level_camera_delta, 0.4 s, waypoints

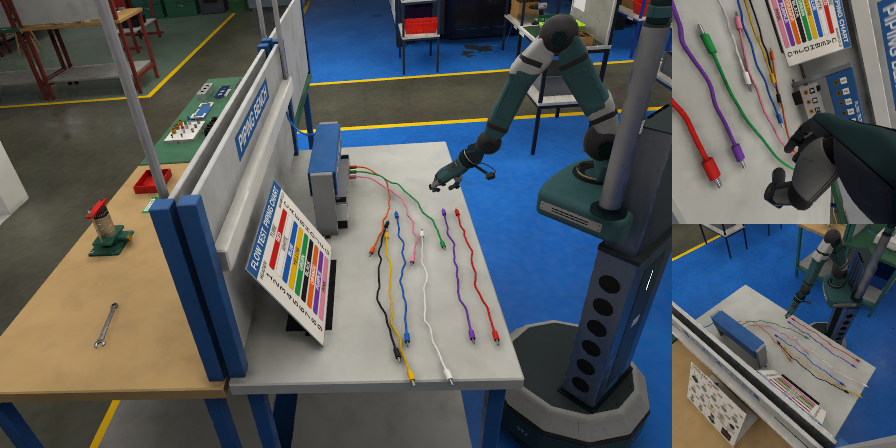R 294 881 1476, -7 91 41, -99 0 -17, 16, tips 17 25 106, 17 69 107, 6 43 74. Base. Camera 964, -5 55 83, 100 9 0

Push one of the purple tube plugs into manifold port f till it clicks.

R499544499500500500499t500500500i500500500m500500500
